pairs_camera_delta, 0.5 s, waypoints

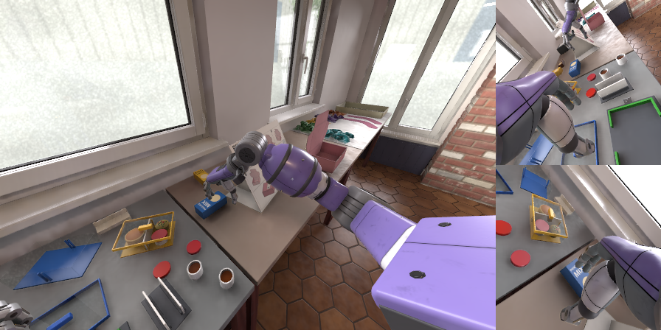R -84 108 545, 5 82 57, -93 -17 32, 71, tips 15 4 124, 23 90 125, 6 90 125, -10 40 66. L -363 282 226, 7 76 65, -43 61 -66, 63, tips 15 -8 124, 21 -86 126, 4 -86 125, -13 -87 122. Base. Head -34 32. Camera 1325, 0 -85 -52

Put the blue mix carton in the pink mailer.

R: position x=-52 y=-17 z=+74 rotation rx=+2.6 ry=+19.7 rz=+2.6 grip=+1 thumb thumb_x=+0 thumb_y=+0 thumb_z=+0 index index_x=+0 index_y=+0 index_z=+0 middle middle_x=+0 middle_y=+0 middle_z=+0 ring ring_x=+0 ring_y=+0 ring_z=+0 | L: position x=+0 y=+0 z=+0 rotation rx=+0.1 ry=+0.0 rz=+0.0 grip=+1 thumb thumb_x=+0 thumb_y=+0 thumb_z=+0 index index_x=+0 index_y=+0 index_z=+0 middle middle_x=+0 middle_y=-1 middle_z=+0 ring ring_x=+0 ring_y=+0 ring_z=+0 | base forward=+0 left=+0 turn_left=+0.0
